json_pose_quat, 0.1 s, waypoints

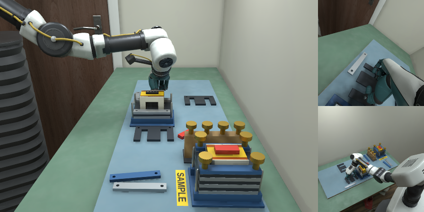R 547 -317 27, -8 4 -100, 41 91 0, 25, tips 17 19 107, 17 74 108, 6 44 74, -10 41 66, -21 39 60. Base. Camera 168 -1111 398, 41 81 -41, 89 -46 -1
{"arm": {"position": [0.547, -0.317, 0.027], "rotation": [0.045, -0.210, -0.977, -0.011], "gripper": 0.025, "thumb": [0.017, 0.019, 0.107], "index": [0.017, 0.074, 0.108], "middle": [0.006, 0.044, 0.074], "ring": [-0.010, 0.041, 0.066], "little": [-0.021, 0.039, 0.060]}, "base": [0.000, 0.000, 0.000]}

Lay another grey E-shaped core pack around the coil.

{"arm": {"position": [0.548, -0.317, 0.025], "rotation": [0.043, -0.211, -0.977, -0.009], "gripper": 0.026, "index": [0.016, 0.074, 0.107], "middle": [0.006, 0.043, 0.074], "little": [-0.021, 0.040, 0.059]}, "base": [0.000, 0.000, -0.001]}
